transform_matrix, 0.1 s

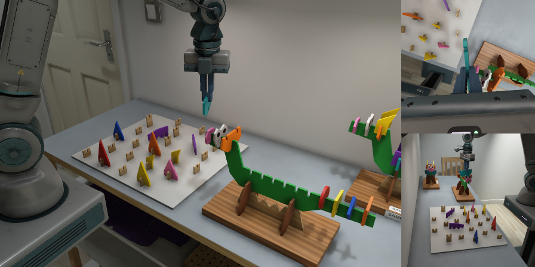R 464 -236 295, 0 1 -100, 39 -92 -1, 5. Base. Camera -261 -702 653, 73 49 -48, 55 -83 -2
matrix: 0.920 0.392 -0.001 0.464 0.392 -0.920 0.009 -0.236 0.003 -0.009 -1.000 0.295; gripper: 0.005
base: 0.000 0.000 0.000

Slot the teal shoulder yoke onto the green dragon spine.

matrix: 0.970 0.243 0.001 0.446 0.243 -0.970 0.009 -0.289 0.003 -0.009 -1.000 0.304; gripper: 0.000
